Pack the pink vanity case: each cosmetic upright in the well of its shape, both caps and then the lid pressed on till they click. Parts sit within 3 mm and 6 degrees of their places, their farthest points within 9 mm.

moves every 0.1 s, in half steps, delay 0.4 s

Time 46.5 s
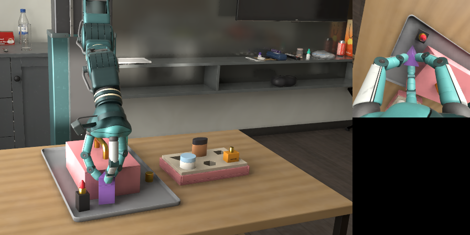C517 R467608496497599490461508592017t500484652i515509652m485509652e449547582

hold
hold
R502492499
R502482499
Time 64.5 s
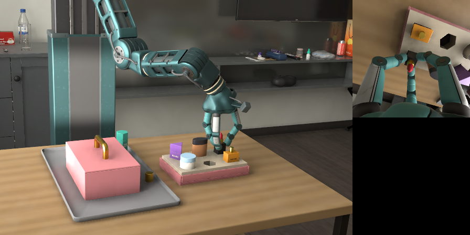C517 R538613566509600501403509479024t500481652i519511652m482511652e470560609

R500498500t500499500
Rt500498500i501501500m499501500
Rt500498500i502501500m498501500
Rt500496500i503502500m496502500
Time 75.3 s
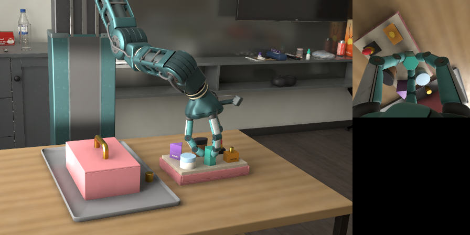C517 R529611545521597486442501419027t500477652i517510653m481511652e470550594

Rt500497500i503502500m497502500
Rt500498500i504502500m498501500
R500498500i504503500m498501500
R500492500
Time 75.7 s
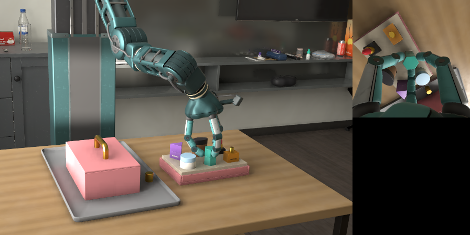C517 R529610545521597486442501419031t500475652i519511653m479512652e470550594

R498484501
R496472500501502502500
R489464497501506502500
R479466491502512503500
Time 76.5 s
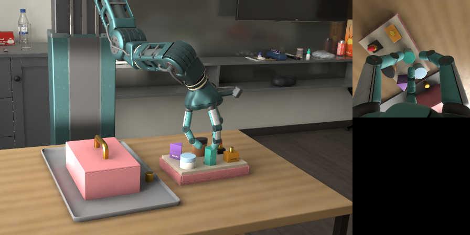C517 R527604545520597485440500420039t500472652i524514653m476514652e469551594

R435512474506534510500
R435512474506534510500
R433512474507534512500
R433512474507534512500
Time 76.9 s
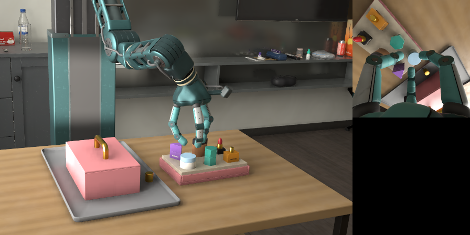C517 R516602540511598486425499433039t500472652i524514653m476514652e465552594

R438516475504532511500
R450524480503526510500
R460530486504520507500
R476532490502512503500
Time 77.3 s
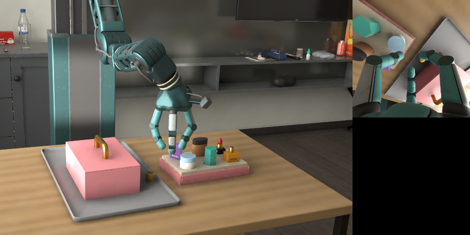C517 R501605535500599490411495454039t500472652i524514653m476514652e460554593

R487530493499506503500
R496522497
R500512500
R500504500500500500500
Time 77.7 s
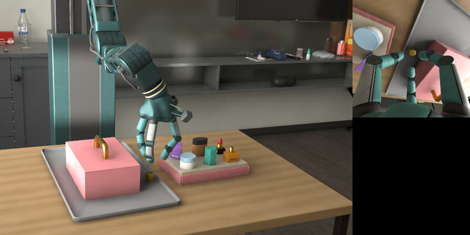C517 R491610531492600494405491471039t500472652i524514653m476514652e456554592

hold
hold
R500504500
R500510500
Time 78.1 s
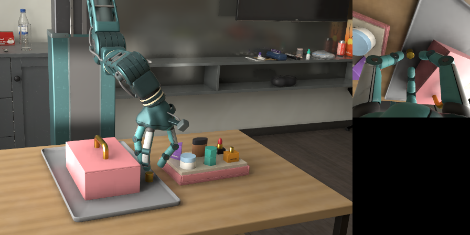C517 R490614530491599493405490472039t500472652i524514653m476514652e456554591

R500520500
R498526501t500502500i497498499m502499500
R498526501t500504500i495497499m504498500
R498522501t500504500i495497500
R499516498t500504500i496498500m504498500
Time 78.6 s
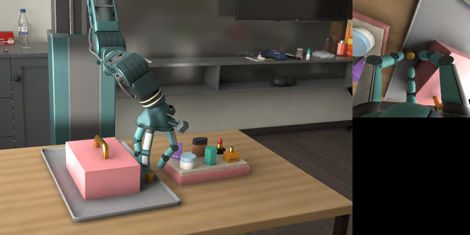C517 R490616530491599494405490472039t500472652i524514653m476514652e456554591

R499510498t500504500i496498500m504498500
Rt500503501i496498500m504498500
R500506500t500503501i496498500m504498500
Rt500504501i496498500m504498500
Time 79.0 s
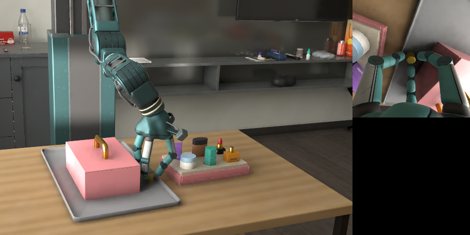C517 R490621531491599494405490472031t500476652i520512652m479512652e456553591

Rt500505500i496497500m504498500
Rt500501500i499499500m501499500
Rt500504497i494496496m506496496
Rt500508495i489493493m511493493
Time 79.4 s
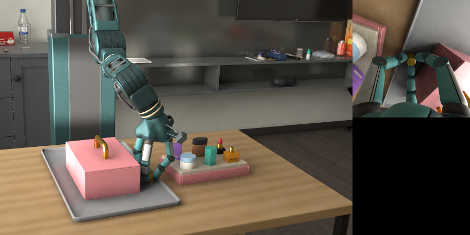C517 R489622530491599494404490472021t500481652i516509652m483510652e456553591

Rt500511494i486492492m514492492
Rt500510495
hold
R500498500
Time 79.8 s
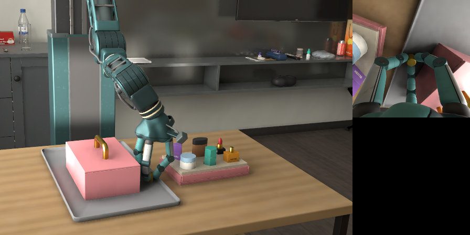C517 R490622531491599493405490472018t500483653i514508653m485509653e456553591

R500490500
R500480500
R500466500
R500458500
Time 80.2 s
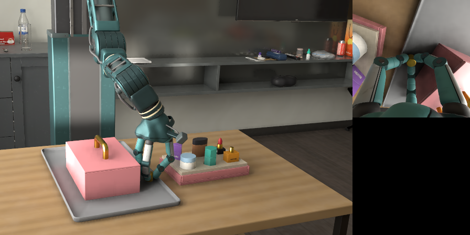C517 R490622530491599494405490472016t500484652i514508652m485508652e456553591

R500462500
R500474500
R500488500
R500496500
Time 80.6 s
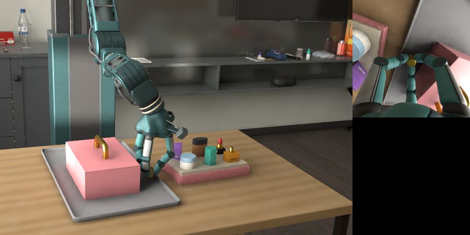C517 R490618530491599493405490472016t500484652i514508652m485508652e456554591

hold
hold
R500494500
R503486501
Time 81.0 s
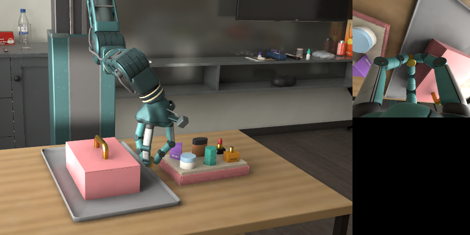C517 R490612530491599493404490472016t500484652i514508652m485508652e455554591

R509474504500504500500
R521468509502508499500
R541466516503516501500
R561468523501522502500
R581476530501528502500
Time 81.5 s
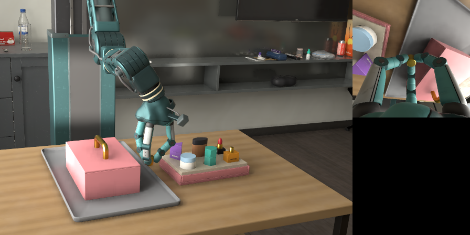C517 R490611530491599493405490472016t500484652i514508652m485508652e456554591

R594482537502534499500
R599484538502536499500
R599484538501536502500
R598484537501536502500
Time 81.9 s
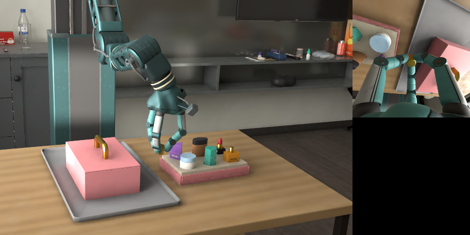C517 R498604534490599495402490482016t500484652i514508652m485508652e459554593

R597486538502536499500
R591490536502534499500
R583496534502532499500
R565508526500524500500
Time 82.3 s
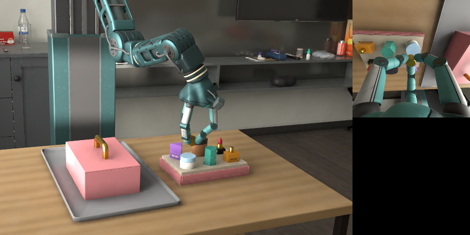C517 R518600542489599499401489508016t500484652i514508652m485508652e470552597

R546520518500516500500
R524526510500510500500
R508524502
R501520502
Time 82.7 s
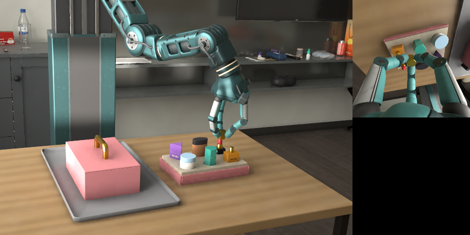C517 R538598549489599504406489532016t500484652i514508652m485508652e481547599

R500512500
hold
hold
hold
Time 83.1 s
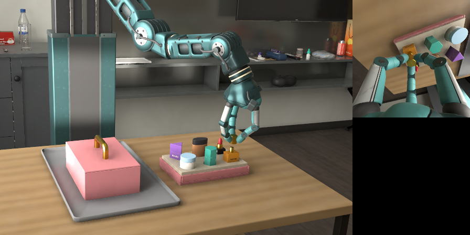C517 R545603552489599505409488540016t500484652i514508652m485508652e486544600

R498502501501500497500
R497504499503500496500
R497508499
R497510499502500499500
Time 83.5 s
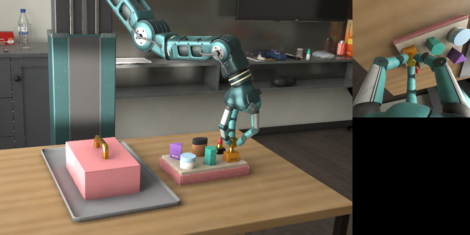C517 R545605552489599504409488540016t500484652i514508652m485508652e485544600

R498512501
R500508500
hold
hold
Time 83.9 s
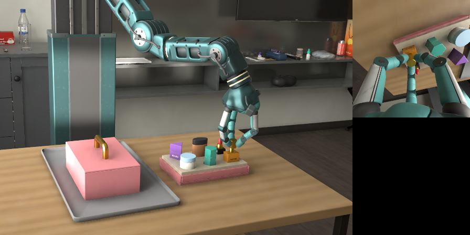C517 R544606552491599506409489540016t500484652i514508652m485508652e485545600

hold
R500504500
R500506500
R500506500
R500506500t500507497i490494494m509495495
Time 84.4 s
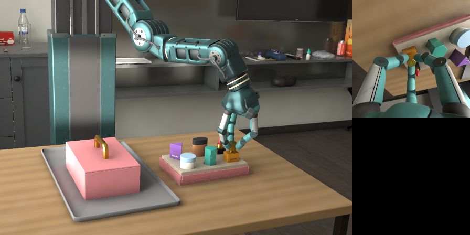C517 R544607552491599506409489540016t500484652i514508652m485508652e485545600

Rt500502499i497498498m503498498
Rt500499500i501500500m499500500
Rt500499500i501501500m499501500
Rt500498500i501501500m499501500
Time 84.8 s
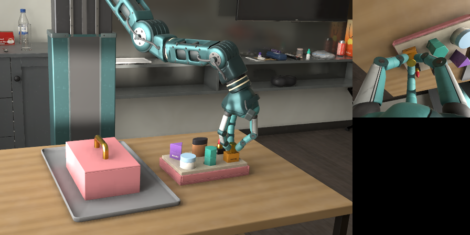C517 R544608552491599506409489540015t500484652i514508652m486508652e485545600

Rt500498500i502501500m498501500
hold
hold
Rt500499500i502501500
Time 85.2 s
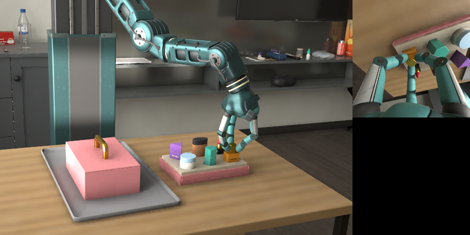C517 R544609552491599506409489540019t500482652i515509652m484509652e485545600

Rt500498500
Rm499501500
hold
hold
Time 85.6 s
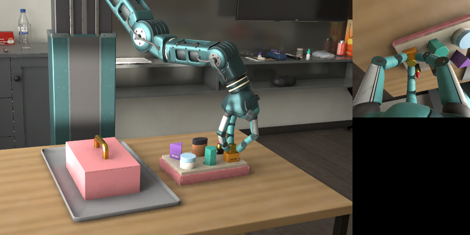C517 R544609552491599506409489540024t500480652i517510652m482510652e485545600

R500496500
R500492500
R500484500
R498480501
R500482500
R500488500t500502500i498499500m501499500
R499490498t500504500i496498500m503498500
